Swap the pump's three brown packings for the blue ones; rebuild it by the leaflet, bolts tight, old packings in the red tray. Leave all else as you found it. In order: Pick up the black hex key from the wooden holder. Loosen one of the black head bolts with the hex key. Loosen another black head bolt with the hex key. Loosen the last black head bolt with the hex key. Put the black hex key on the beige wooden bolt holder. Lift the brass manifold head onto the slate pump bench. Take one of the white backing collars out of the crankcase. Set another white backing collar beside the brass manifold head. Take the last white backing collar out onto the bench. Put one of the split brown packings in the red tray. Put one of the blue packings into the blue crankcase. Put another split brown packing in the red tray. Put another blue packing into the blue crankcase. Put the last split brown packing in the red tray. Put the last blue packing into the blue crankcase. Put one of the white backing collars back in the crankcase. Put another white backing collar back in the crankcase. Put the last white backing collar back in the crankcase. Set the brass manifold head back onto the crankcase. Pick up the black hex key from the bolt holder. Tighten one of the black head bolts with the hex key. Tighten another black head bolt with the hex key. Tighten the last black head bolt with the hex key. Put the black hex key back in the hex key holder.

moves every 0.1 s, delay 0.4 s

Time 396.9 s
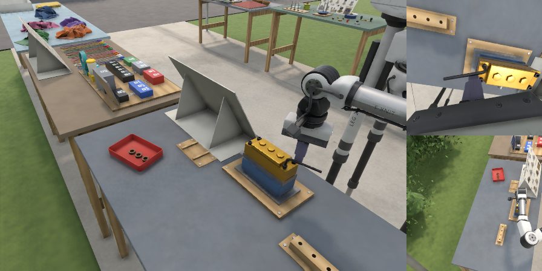C536 R563624386499600501415499552000e635573333

R498500538500507500500
R519500534500507501500
R533500519500508501500
R539500498500508500500
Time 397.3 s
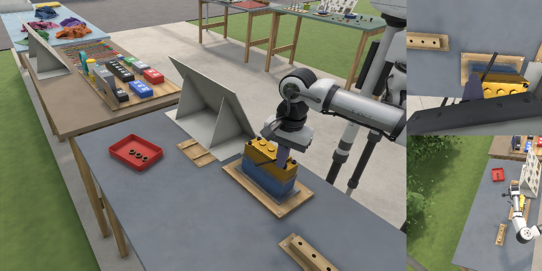C536 R550624386500600500421500561000e625575334

R532500478500507500500
R517501464501507500500e538516490
R495501463501507499500e518515494
R474501470500508499500e493509499
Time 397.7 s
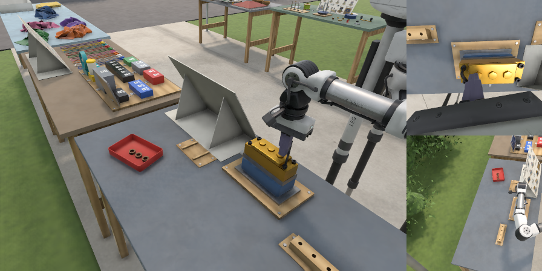C536 R558624397499600500428500569000e622573335

R463500488499508500500e473501504
R462500509499508500500e460499508
R473500527500507500500
R491500538500507500500
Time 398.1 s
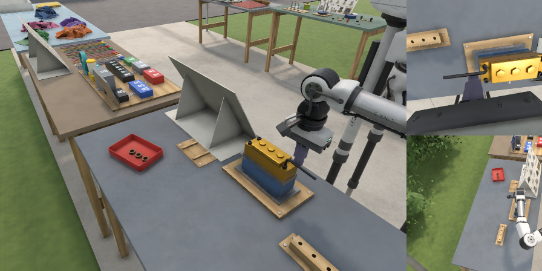C536 R562624384500600501435499576000e635578332

R512500536500507501500
R531500525500508501500
R538500505500508500500
R536500484500507500500
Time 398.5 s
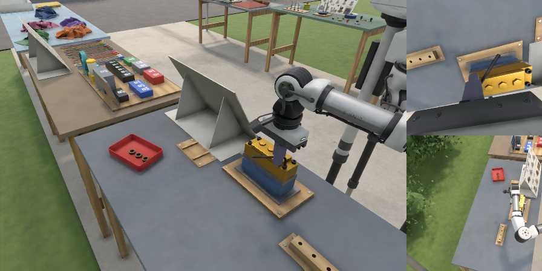C536 R549625389501600501444500583000e622578334

R521500468500507500500
R502501461500508500500
R481501467500508499500
R466501481500507499500
